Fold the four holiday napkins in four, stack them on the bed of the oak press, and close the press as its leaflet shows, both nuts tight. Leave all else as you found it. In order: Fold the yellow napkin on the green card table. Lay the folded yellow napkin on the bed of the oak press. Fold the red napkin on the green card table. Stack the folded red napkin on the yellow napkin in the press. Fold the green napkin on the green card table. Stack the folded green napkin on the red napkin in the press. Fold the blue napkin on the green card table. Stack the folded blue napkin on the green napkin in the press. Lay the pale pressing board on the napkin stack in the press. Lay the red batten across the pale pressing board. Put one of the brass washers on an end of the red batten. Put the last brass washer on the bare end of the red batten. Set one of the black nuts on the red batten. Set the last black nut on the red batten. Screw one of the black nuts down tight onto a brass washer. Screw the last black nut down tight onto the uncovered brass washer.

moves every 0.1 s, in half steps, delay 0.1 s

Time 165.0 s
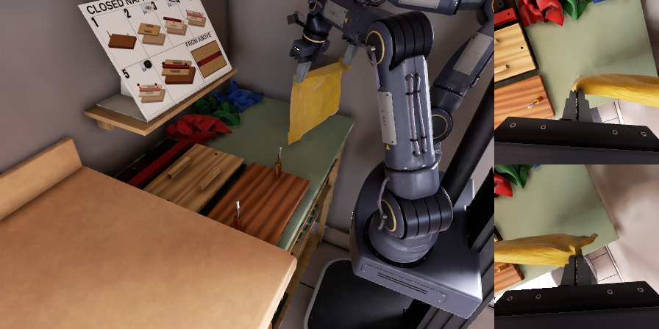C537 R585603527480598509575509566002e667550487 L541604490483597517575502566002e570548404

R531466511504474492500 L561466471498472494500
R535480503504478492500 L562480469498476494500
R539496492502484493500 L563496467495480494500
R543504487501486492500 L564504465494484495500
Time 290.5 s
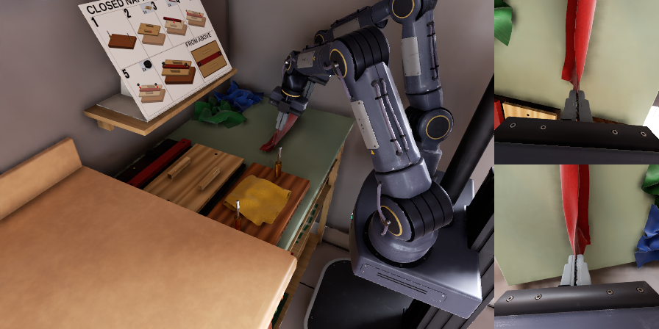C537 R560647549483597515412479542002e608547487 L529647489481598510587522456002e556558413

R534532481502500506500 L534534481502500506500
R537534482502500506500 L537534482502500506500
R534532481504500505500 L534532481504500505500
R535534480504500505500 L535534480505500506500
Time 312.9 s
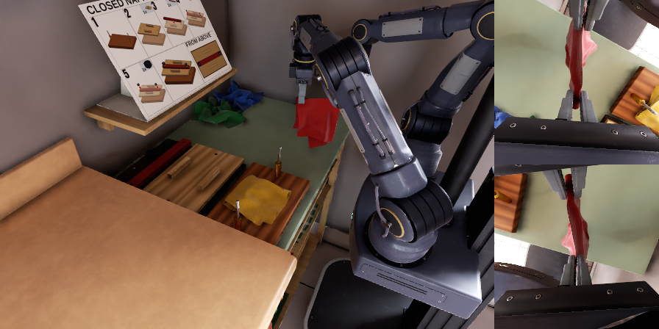C537 R573626496479598504511499599003e635545438 L545626499504600502489502401011e550565420

R500500497
hold
hold
hold
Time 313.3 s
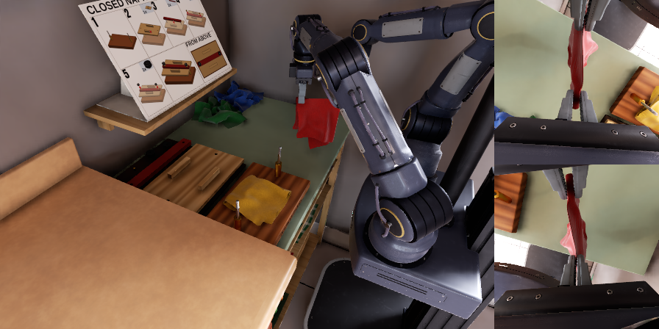C537 R572626495479598504511499599003e635545438 L545626499504600502489502401011e550565420

hold
hold
hold
hold
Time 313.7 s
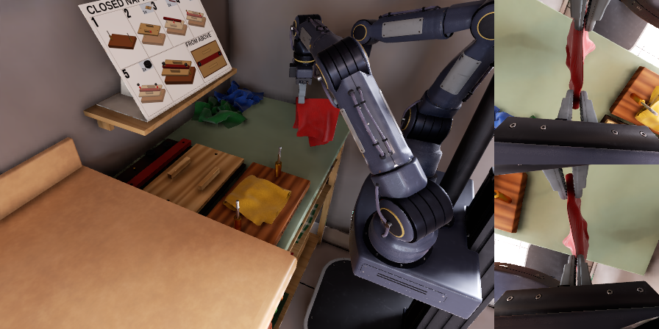C537 R572626495479598504511499599003e635545438 L545626499504600502489502401011e550565420

hold
hold
hold
hold
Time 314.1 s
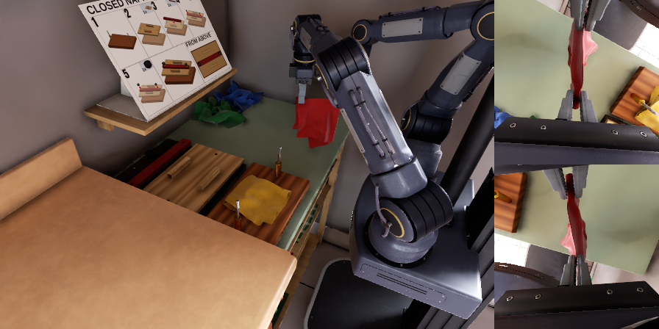C537 R572626495479598504511499599003e635545438 L545626499504600502489502401011e550565420

hold
hold
hold
hold
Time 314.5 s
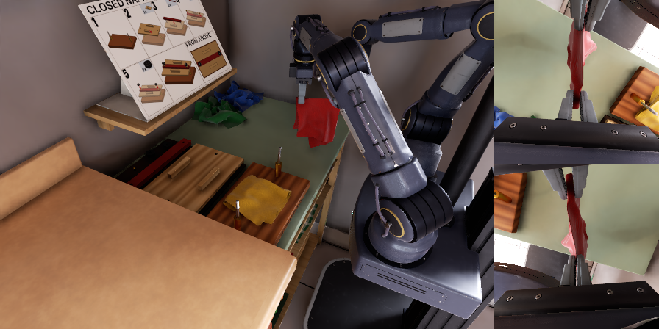C537 R572626495479598504511499599003e635545438 L545626499504600502489502401011e550565420

hold
R501498482502484499500 L503498468499484498500
R501498466500470497500 L505496438500468497500
R501496456500462497500 L506494419500462497500
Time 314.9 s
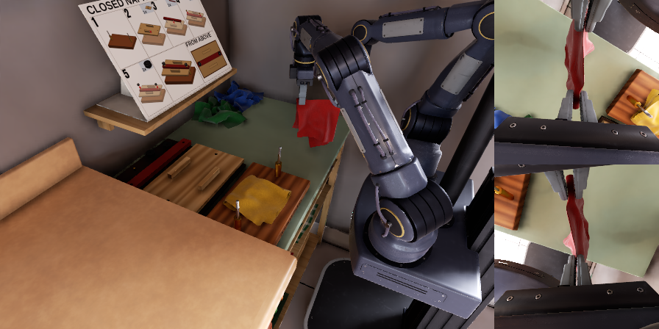C537 R572626494480598503504498600003e636545438 L545626495504600501496501400011e550564418

R500496457498462497500 L506496419499462496500
R499496460498462497500 L507496424499462496500
R499494460499462496500 L505496425498462497500
R500494457500462497500 L507494424498464497500
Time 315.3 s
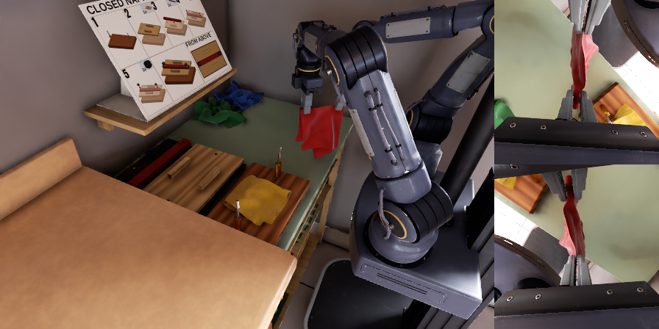C537 R572625485482598496476500597003e642544442 L547625479506600503524502403011e551555402

R500496457500464497500 L506496422499464496500
R496500445498466497500 L506498417499466496500
R491502433495468496500 L507500408496468495500
R491502426494470495500 L506502404494470495500
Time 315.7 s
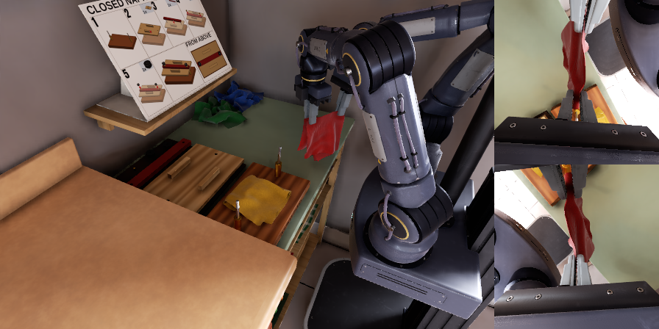C537 R571625475486599491452501588003e645543445 L548625462508600504548500412011e554549386

R491500423495468494500 L510502401494470495500
R491500426496470495500e490498503 L509502404495470494500
R491502426495470496500e486498498 L508500403495470494500
R491502426494470495500 L508502403495470494500
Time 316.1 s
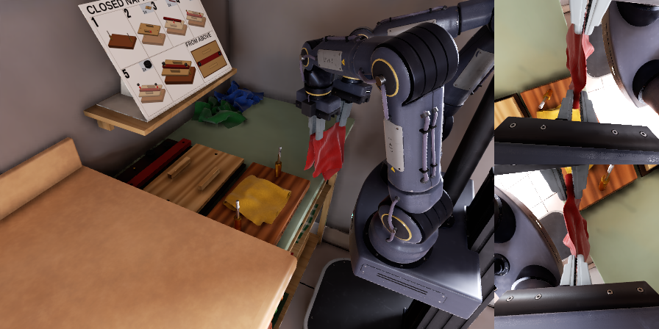C537 R569626459493599486434506575003e645543447 L549626441511599503566495425011e561545369

R489502427494470495500 L508502405494472495500
R489506430495476496500 L504506414494476495500
R487512434495482496500 L500510424494482495500
R487514437494486495500e467506467 L496514430495486494500
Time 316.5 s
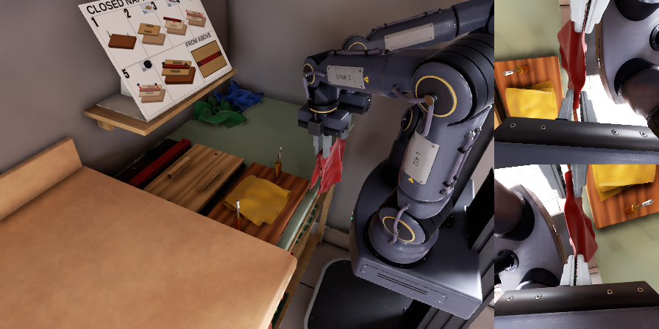C537 R566627444500598482421511560003e640543446 L550627422515599502579489440011e571545354

R485514438494488495500 L496514430495488494500
R487514437496488495500 L498514428494488495500
R487514437495486496500 L496514430494488495500
R487514437494486495500 L496514430494486495500
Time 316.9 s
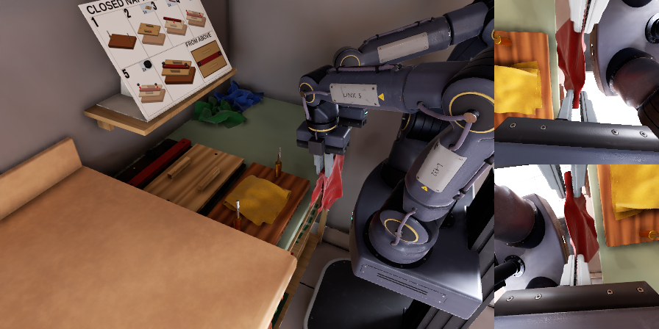C537 R563630430506598479416516552003e633544439 L549630407519598500584484448011e578545347

R485516438494488495500e466514466 L496516432495488496500
R485528448496492498500e468516469 L493528445496494498500
R484544457e464512483 L486544453
R482550463e463512485 L482550463
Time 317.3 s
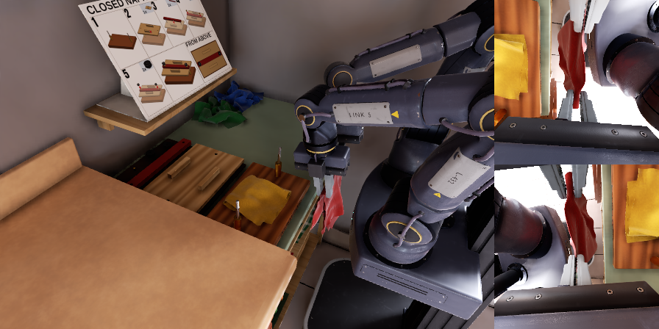C537 R560635418510597477413520545003e626547433 L547635394522598499587480455011e584546343

R480548468e459512486 L480548468
R471530489500500500500e456508501 L472530486500500500500
R463508511499500498500e453504511 L460510511499500498500
R456498524498500497500 L456498524
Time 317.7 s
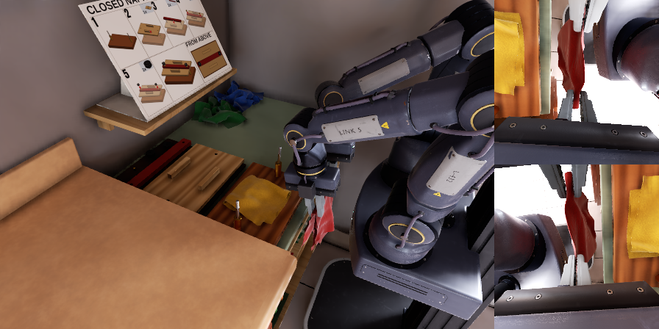C537 R554644413511597476413521545003e618549431 L542643389522597499587479455011e580546346

R457496526498500497500 L457496526499500498500
R458498525 L458496525499500498500
R460498523499500498500 L458496525498500497500
R457496523498500497500 L457496523
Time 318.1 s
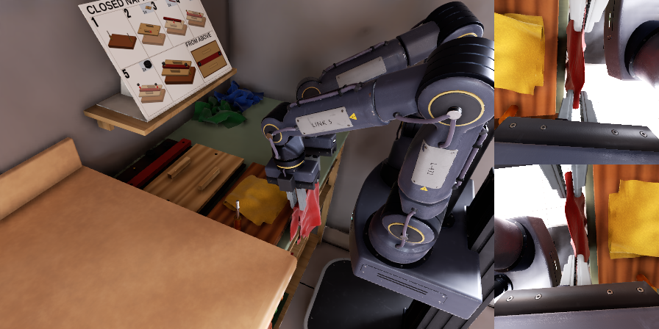C537 R545643418513596475414523545003e608551433 L532643394524597497586477455011e570545352

R457496523498500497500e457520503 L457496523499500498500
R462494522498500497500 L463494521498500497500
R468492520 L468492520498500497500
R469490519498500497500 L468492520499500496500
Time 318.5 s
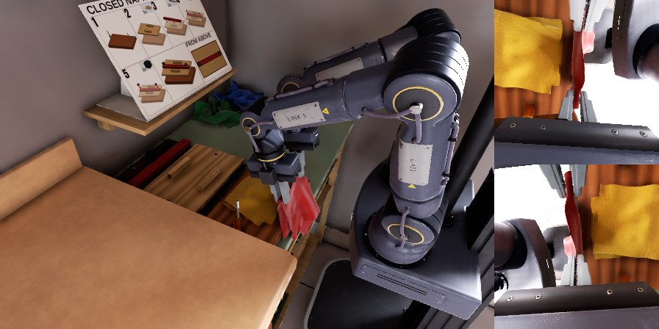C537 R535642423515595474414526544003e599554434 L523642398527596496586474455011e561547358

R469492519499500496500 L468492520
R466492519499500496500 L468490517498500497500
R468492517498500497500 L468490517498500497500
R472498516498500497500 L472498516498500497500
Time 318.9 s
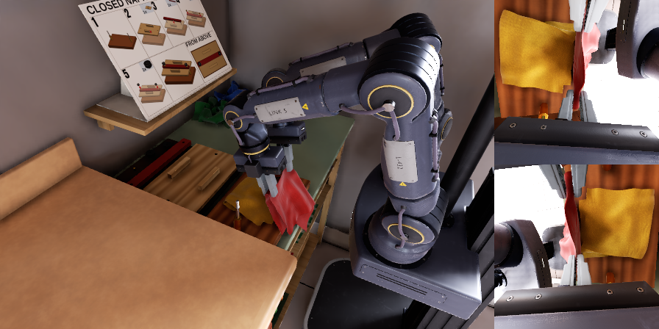C537 R528641427518595473415529544003e592557436 L515641402530595494585471456011e555549363

R477504516498500497500 L477504516498500497500
R480506513498500497500 L480506513498500497500
R480506513498500497500e470520503 L480506513
R480506513498500497500 L479506512499500496500
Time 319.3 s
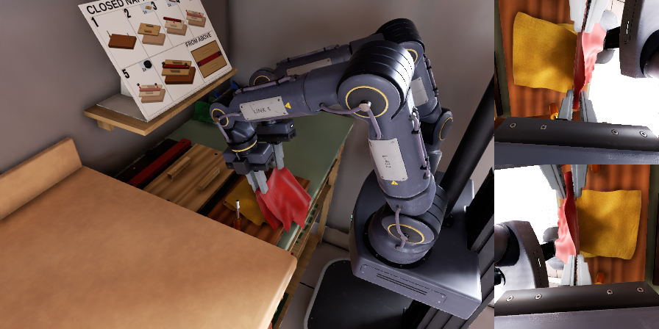C537 R523642430521594471416532544003e585561439 L510642405532594493584468456011e549551367

R480506513498500497500 L479506512
R478506514498500497500 L480506513498500497500
R481506512498500497500 L483506513498500497500
R491504507 L489504509
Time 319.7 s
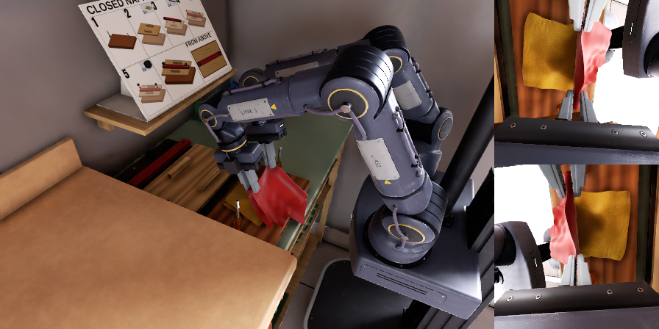C537 R518643432523592470417535543003e579565441 L505643408535593492583465457011e543554371

L497500502
R503498500
hold
hold
